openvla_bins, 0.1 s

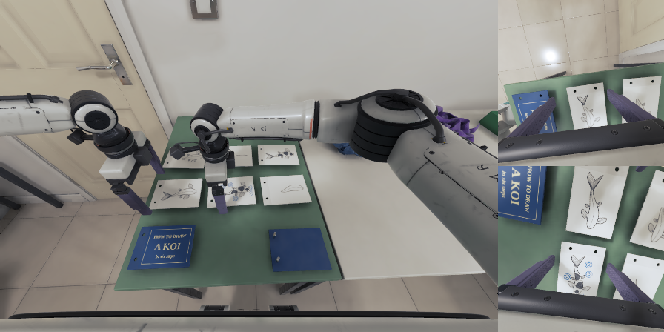R -82 76 562, -1 64 77, -9 -77 63, 128. L -280 68 520, 0 64 77, -5 -76 64, 128. Base. Head 0 50. Camera 509, 0 -64 -77

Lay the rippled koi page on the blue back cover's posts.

128 128 128 128 128 128 185 128 128 128 128 128 128 255 128 128 128 128 128
